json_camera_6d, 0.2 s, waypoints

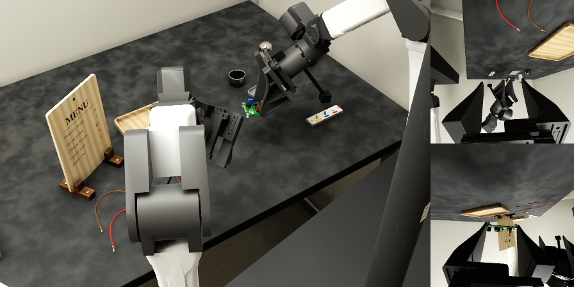R 105 -85 1271, -79 57 23, 15 53 -83, 59. L -9 20 1086, 40 5 91, -85 -34 39, 75. Camera 903, -4 -73 -68
{"right": {"position": [0.105, -0.085, 1.271], "rotation": [0.597, 0.622, 0.507, 0.151, 0.534, -0.832], "gripper": 0.059}, "left": {"position": [-0.009, 0.020, 1.086], "rotation": [-0.331, 0.939, 0.098, -0.853, -0.342, 0.394], "gripper": 0.075}}

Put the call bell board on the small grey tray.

{"right": {"position": [0.113, -0.103, 1.293], "rotation": [0.605, 0.671, 0.430, -0.033, 0.560, -0.828], "gripper": 0.049}, "left": {"position": [-0.009, 0.020, 1.086], "rotation": [-0.331, 0.939, 0.098, -0.853, -0.342, 0.394], "gripper": 0.075}}
